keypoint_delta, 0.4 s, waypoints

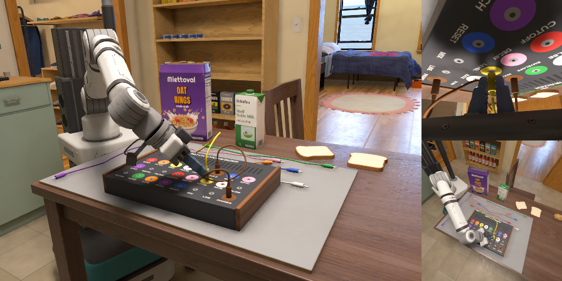R -29 307 729, 68 73 13, -23 4 97, 10. Base. Camera 392, -1 30 95, 100 3 0

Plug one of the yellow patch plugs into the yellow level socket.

R502510499494503511498502492 B500500500
